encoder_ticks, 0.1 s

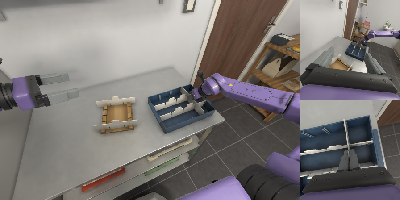R joints 139 83 28 111 62 58 11, 530 -417 64, 48 3 -88, 7 -100 0, 7. L joints 164 -14 -18 118 130 -106 88, 500 120 338, 34 -91 -26, -93 -36 3, 94. Torso joints 710. Base. Camera 125 -26 604, 64 -22 -74, -32 -95 0
3632,2992,2371,3306,2758,2710,2171,7,3916,1884,1842,3389,3526,841,3049,94,710,0,0,2048

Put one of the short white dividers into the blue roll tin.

3607,2982,2362,3302,2754,2670,2197,0,3917,1884,1841,3389,3526,841,3048,94,710,0,0,2048
